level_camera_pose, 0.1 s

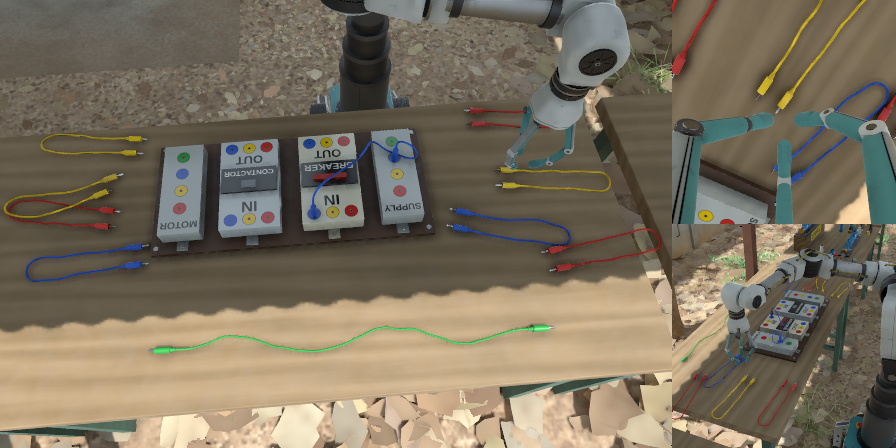R 356 766 516, 0 100 1, 6 1 -100, 26, tips 0 -19 200, 17 10 199, -17 10 199. Base. Camera 876, -2 90 44, 100 2 0
R589692379500600501506501400026t500500500i500500500m500500500 B500500500

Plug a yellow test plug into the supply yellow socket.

R597703381500600500505500400026t500499499i501501500m499500500
